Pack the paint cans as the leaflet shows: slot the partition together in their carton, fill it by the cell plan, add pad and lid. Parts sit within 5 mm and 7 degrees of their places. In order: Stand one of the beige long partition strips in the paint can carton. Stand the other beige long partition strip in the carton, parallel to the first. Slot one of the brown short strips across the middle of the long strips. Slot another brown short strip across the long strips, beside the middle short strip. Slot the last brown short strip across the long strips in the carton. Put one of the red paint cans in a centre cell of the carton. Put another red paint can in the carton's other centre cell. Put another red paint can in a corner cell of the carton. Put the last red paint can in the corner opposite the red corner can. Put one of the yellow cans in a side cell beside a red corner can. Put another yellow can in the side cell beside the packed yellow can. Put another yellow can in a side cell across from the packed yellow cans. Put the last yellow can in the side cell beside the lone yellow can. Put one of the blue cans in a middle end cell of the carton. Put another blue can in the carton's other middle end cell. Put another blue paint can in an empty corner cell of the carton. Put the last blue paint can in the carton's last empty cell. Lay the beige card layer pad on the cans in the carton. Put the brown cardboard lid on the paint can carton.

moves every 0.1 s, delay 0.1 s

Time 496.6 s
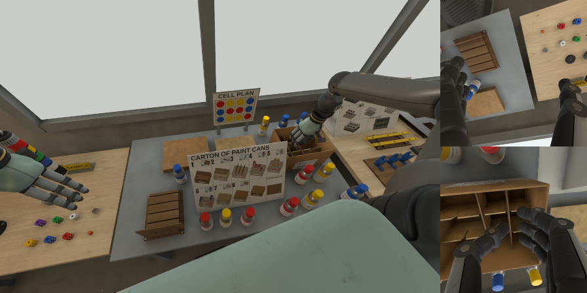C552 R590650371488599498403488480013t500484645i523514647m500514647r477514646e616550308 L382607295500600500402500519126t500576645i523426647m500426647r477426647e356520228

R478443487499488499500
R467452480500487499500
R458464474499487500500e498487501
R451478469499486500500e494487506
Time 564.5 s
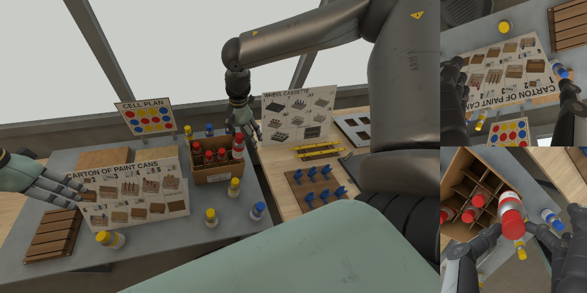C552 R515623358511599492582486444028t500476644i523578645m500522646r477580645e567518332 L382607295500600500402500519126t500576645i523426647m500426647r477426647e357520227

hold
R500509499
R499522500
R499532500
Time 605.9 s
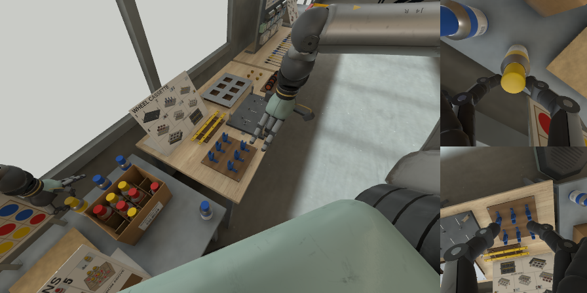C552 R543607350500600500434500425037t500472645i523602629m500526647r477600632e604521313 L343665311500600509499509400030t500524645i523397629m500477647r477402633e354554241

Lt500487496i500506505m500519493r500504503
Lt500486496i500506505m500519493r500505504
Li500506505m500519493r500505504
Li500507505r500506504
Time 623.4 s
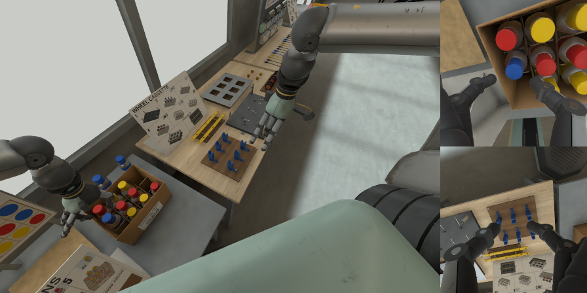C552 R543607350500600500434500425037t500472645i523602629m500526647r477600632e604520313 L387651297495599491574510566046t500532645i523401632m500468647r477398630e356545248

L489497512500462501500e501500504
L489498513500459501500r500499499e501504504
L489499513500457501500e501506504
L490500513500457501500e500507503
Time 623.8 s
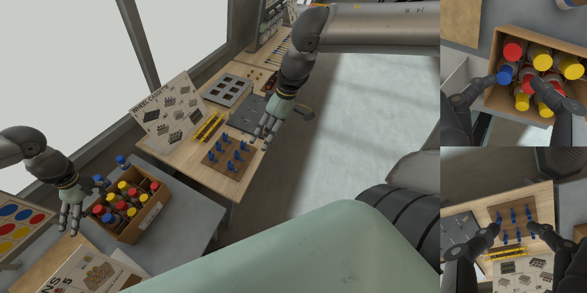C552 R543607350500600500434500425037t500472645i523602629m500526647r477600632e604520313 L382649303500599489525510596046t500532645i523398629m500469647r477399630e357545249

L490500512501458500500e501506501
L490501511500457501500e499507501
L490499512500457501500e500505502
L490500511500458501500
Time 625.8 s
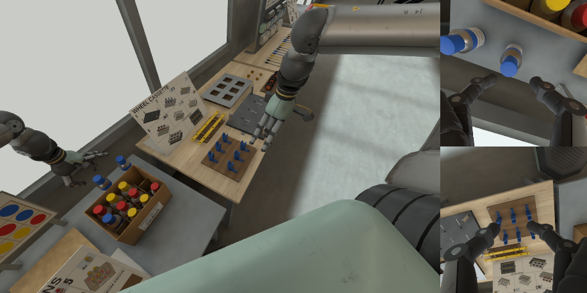C552 R543608350500600500434500425037t500472645i523602629m500526647r477600632e604520313 L360651333502600508481508402046t500532645i523398629m500469647r477399630e360559255

L495499506500485500500
hold
hold
hold
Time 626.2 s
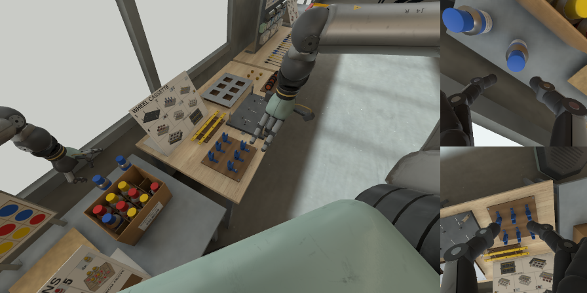C552 R543607349500600500434500425037t500472645i523602629m500526647r477600632e604521312 L358651335500600508499508400046t500532645i523398629m500469647r477399630e362560258

L500499499
hold
L502504500t500499500m500503499
L503513499t500495499i500502502m500508498r500501500
L504521499t500499500i500500501m500503500r500499499
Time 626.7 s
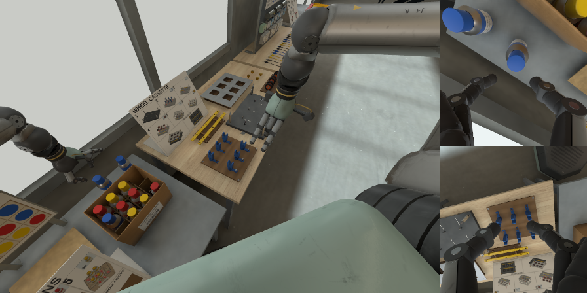C552 R543607350500600500434500425037t500472645i523602629m500526647r477600632e604521312 L358652335500600508499508400046t500532645i523398629m500469647r477399630e362560258

L504524500t500495499i500502502m500507499r500500499
L503522499t500501501i500499499m500497501r500496496
L501519499
L501512499r500498498
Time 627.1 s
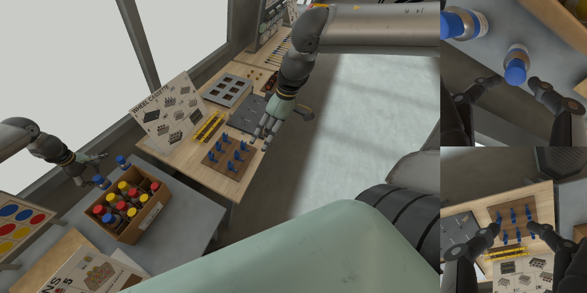C552 R543607350500600500434500425037t500472645i523602629m500526647r477600632e604521312 L360662335500600508499508400036t500529644i523399631m500475646r477402633e364565260

L501505498t500501500
hold
Lr500498498
Lt500496500m500503500r500494495
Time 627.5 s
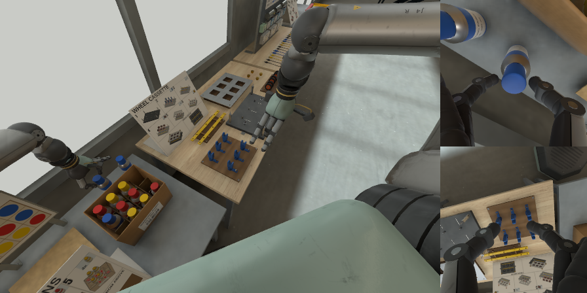C552 R543607350500600500434500425037t500472645i523602629m500526647r477600632e604521312 L360665335500600508499508400042t500531645i523399631m500471646r477403634e364567260

Lt500492500m500507500
Lt500489500m500510500
Lt500498500m500502500
Lt500495499i500500499m500508498r500501500
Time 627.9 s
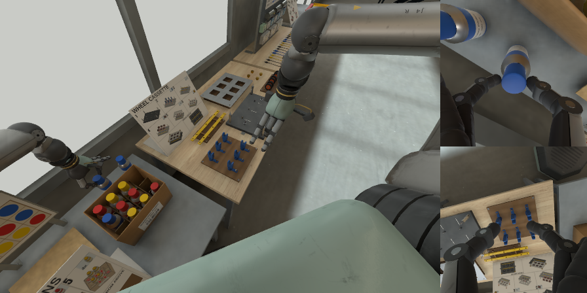C552 R543607350500600500434500425037t500472645i523602629m500526647r477600632e604521312 L360665335500600508499508400032t500526645i523399631m500476647r477399630e364567260

Lt500491497i500503502m500515495r500504504
Lt500488495i500506505m500519493r500506505
Lt500488496i500506505m500517494r500506505
Lt500486496i500505503m500519494r500506505
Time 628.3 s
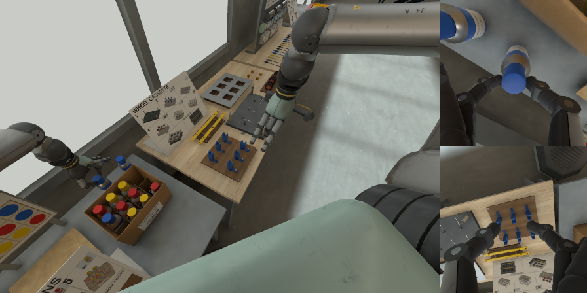C552 R543607350500600500434500425037t500472645i523602629m500526647r477600632e604521312 L360665335500600508499508400028t500524645i523405635m500479646r477401632e364567260

Li500504503r500506505
Lr500507505
Li500505503m500519493r500505503
Li500502501r500503502
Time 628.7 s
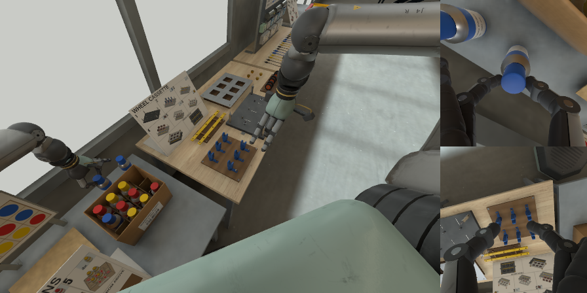C552 R543607350500600500434500425037t500472645i523602629m500526647r477600632e604521312 L360665335500600508499508400027t500524645i523409639m500478646r477408638e364567260

L500492499r500503502
L501478499i500502501r500505503
L502462499501499500500i500504502r500503502
L504448499501497500500e494475495
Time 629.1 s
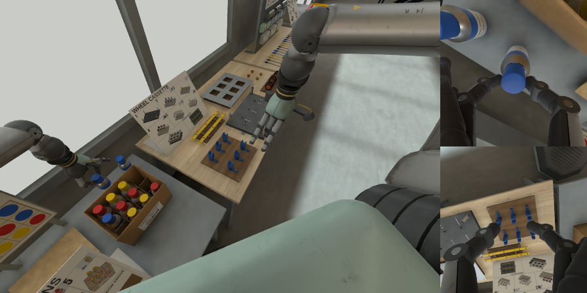C552 R543607349500600500434500425037t500472645i523602629m500526647r477600632e604521312 L360661335500600508499508400027t500524645i523412641m500478646r477413641e364565259

L507441499501497500500i500504502r500501500e494463499
L512438498500497499500i500504502r500500499e497454499
L520442497500496499500e501453500
L528445498500496500500i500503501r500503501e505453502
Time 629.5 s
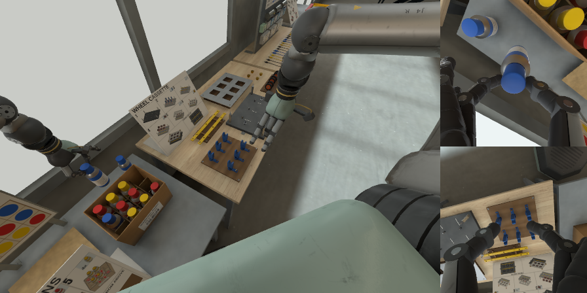C552 R543607349500600500434500425037t500472645i523602629m500526647r477600632e605520312 L363638335500600510503510401027t500524645i523417643m500478646r477416642e360550256

L538454496500496500500i500503501r500506503e508454502
L548467495500496499500e510462504
L556479495500496499500i500502501r500505502e511475509
L560490495500496499500e513482514
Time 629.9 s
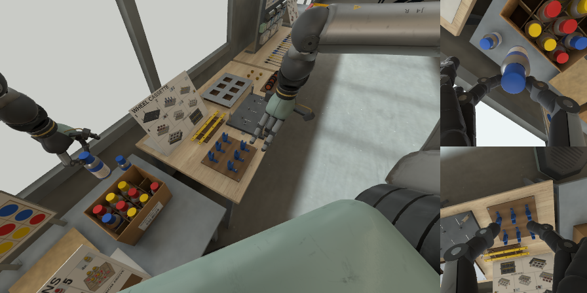C552 R543607350500600500434500425037t500472645i523602629m500526647r477600632e604520312 L378619334500599511509511401027t500524645i523421645m500478646r477419644e362531256

L559498496501496499500e514489517
L556502495501497499500e515495520
L545508496500498499500
L529515496500498499500
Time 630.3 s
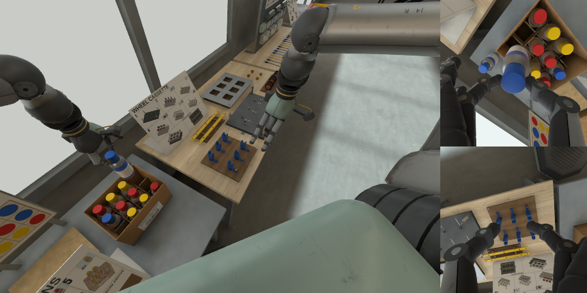C552 R543607350500600500434500425037t500472645i523602629m500526647r477600632e604520312 L403617332500599511515511402027t500524645i523422645m500478646r477422645e368525262

L513515497
L504507498
hold
hold
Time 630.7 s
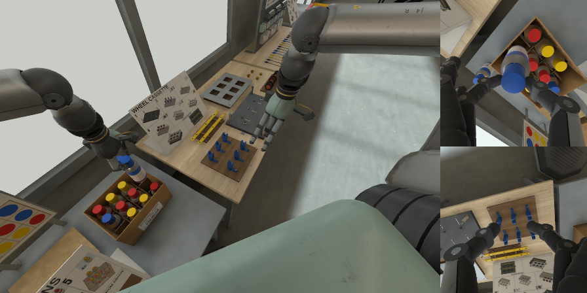C552 R543607350500600500434500425037t500472645i523602629m500526647r477600632e604520312 L412623331500599511517511402027t500524645i523422645m500478646r477422645e370528266

hold
hold
L501510499
L501522499
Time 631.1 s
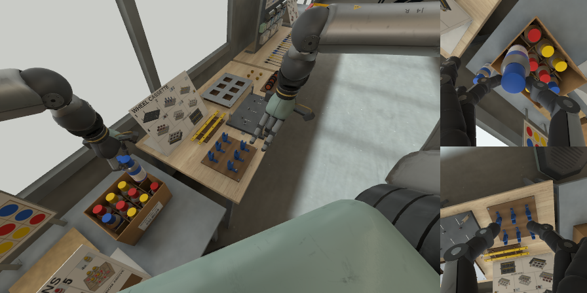C552 R543607350500600500434500425037t500472645i523602629m500526647r477600632e604521312 L411622331501599511517511402027t500524645i523422645m500478646r477422645e370528266

L501532498
L500537498
L499539497e502520508
L499540498501500499500e502520507
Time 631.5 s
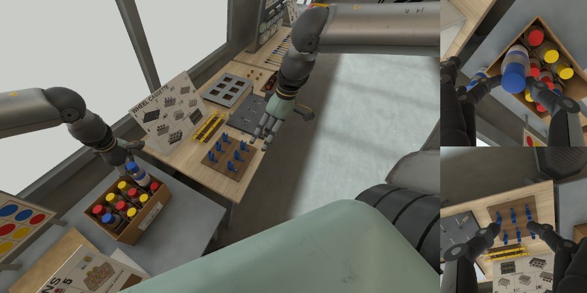C552 R543607350500600500434500425037t500472645i523602629m500526647r477600632e604520312 L412636331501599511517511402027t500524645i523422645m500478646r477422645e370536269

L498540498501500498500
L496539497502500497500
L497534497
L499527498
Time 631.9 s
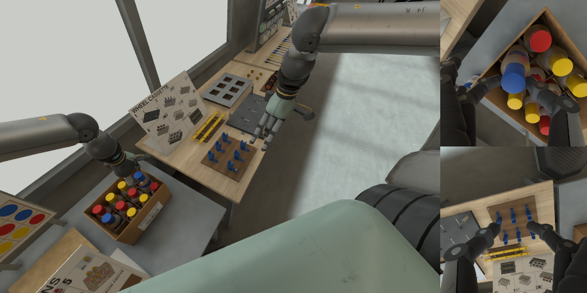C552 R543607349500600500434500425037t500472645i523602629m500526647r477600632e604520312 L411653331503599512517511402027t500524645i523422645m500478646r477422645e369545270

L500519498
L500512499
L500506498
hold
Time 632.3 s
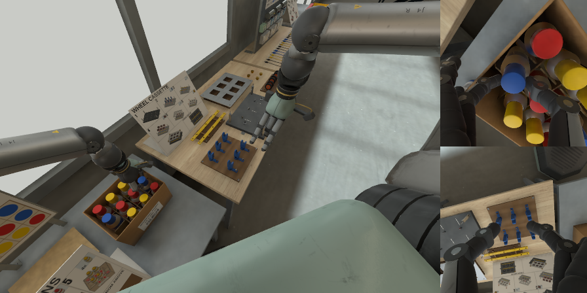C552 R543607350500600500434500425037t500472645i523602629m500526647r477600632e604520312 L411663331503599513516512402027t500524645i523422645m500478646r477419643e370551271

L499500497
hold
L499500498t500490497m500515495r500503502
Lt500497499m500505499r500501501
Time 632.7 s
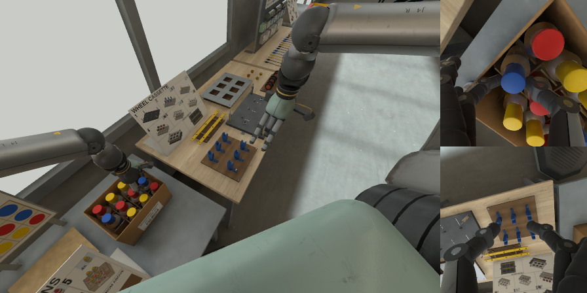C552 R543607349500600500434500425037t500472645i523602629m500526647r477600632e604520312 L411663331503599513516513402027t500524645i523422645m500478646r477418643e370552271

Lt500501500m500499500r500501500
hold
Lt500501500
Lt500501500m500500499
Lt500503500m500498500r500502501
